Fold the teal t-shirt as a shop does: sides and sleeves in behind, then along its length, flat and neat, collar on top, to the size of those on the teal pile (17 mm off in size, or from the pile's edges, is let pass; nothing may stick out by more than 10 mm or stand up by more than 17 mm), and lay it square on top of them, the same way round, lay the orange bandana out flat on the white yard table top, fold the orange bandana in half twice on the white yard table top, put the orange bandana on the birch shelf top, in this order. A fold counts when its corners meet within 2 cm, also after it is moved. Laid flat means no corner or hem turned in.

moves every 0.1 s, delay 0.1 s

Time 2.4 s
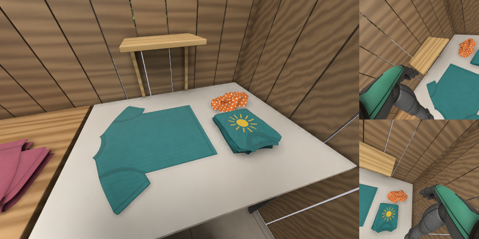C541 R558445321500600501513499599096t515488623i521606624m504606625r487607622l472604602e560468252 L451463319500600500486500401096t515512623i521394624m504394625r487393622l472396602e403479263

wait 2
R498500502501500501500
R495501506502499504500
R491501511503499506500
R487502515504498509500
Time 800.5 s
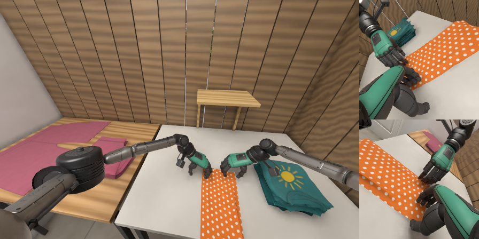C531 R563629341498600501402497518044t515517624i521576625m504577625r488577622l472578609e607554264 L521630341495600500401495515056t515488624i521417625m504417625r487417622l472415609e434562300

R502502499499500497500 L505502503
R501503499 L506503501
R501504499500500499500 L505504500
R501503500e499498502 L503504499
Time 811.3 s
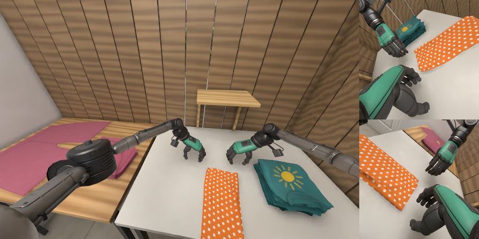C531 R573620353502600500402502518044t515517624i521577625m504576625r488577622l472578609e600550272 L515621359496600500401496515056t515488624i521418625m504418625r487417622l472415609e441558302

R502499505 L498500505
L500500501
hold
hold
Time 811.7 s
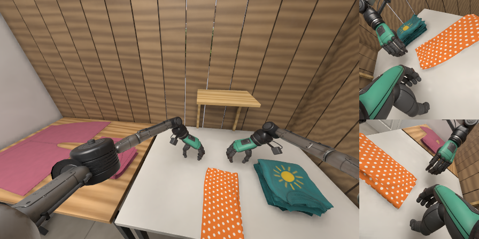C531 R573620355502600500402502518044t515517624i521577625m504576625r488577622l472578609e597551274 L515620361496600500401496515056t515488624i521418625m504418625r487417622l472415609e444557303

hold
R499500498 L502500499t500506500i500495500m500494500r500495500l500495500
R498500496 L504500499t500512500i500489500m500489500r500489500l500491499
R497501493e508496495 L508500498501500500500t500516500i500485500m500484500r500485500l501489497
R497501491 L510500498t500517499i500486500m500483500r500486499l500489495
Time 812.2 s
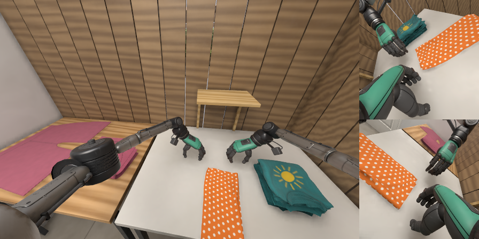C531 R573620354502600500402502518044t515517624i521577625m504576625r488577622l472578609e598551273 L516621361496600500401496515066t515494625i521412626m504412625r487412622l472409609e444557302

R496501489 L512500497502500500500r500490499l500490495
R495502488 L512501498i500494499r500493500
R495504487 L513502497502500499500
R495504488 L512503497
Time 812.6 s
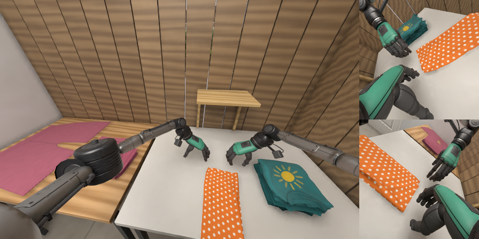C531 R571621350502600500402502518044t515517624i521577625m504576625r488577622l472578609e602549270 L520621360496600502401496515096t515510624i521398625m504396625r487396621l473399604e446558302

R495505489 L510503497502500499500e503499500
R496505491 L509503497
R496506492 L507503498502500500500
R497506493 L507505497
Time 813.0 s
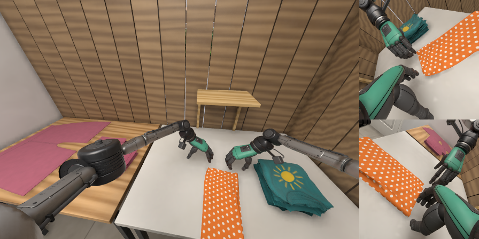C531 R569623346502600500402502518044t515517624i521577625m504576625r488577622l472578609e605550267 L524622359497600505401496515096t515511624i521396625m504395625r487395622l473398603e448558302

R497507493 L505507498
R497508494 L505510498
R498509495 L504510499
R498509497 L503509498
